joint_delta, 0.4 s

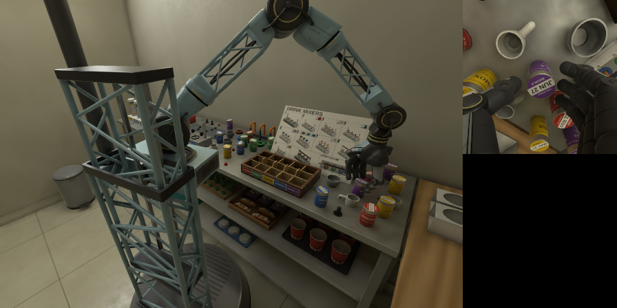R joints 52 44 -15 93 20 46 -108, 408 -634 874, 5 3 -100, 86 51 6, 57, tips 0 -41 176, 30 38 178, 0 39 178, -30 38 178. Torso joints 478. Base. Camera -435 -510 1367, 78 43 -46, 47 -88 -3

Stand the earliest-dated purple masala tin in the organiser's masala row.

R500500500500500499500481t500510500i500490500m500489500r500490500 B500500500
